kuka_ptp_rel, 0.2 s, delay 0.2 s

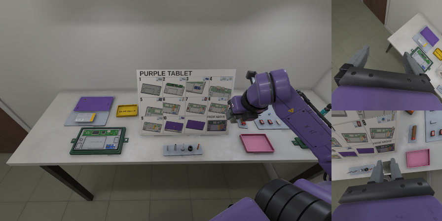R joints 146 117 61 142 22 136 -5, 353 -422 190, 38 -16 -91, -39 -92 1, 24. L joints 153 87 66 121 45 116 5, 460 410 353, 62 16 -77, 24 -97 0, 94. Torso joints 683. Base. Head -26 46. Camera 123 -35 600, 63 -30 -72, -43 -90 0

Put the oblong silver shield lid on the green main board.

R: PTP_REL {A1 0.09, A2 -9.16, A3 -3.44, A4 -0.42, A5 11.76, A6 -12.39, A7 8.30}
R: GRIP(20.0)
L: PTP_REL {A1 0.00, A2 0.10, A3 0.00, A4 0.08, A5 -0.04, A6 0.00, A7 -0.01}
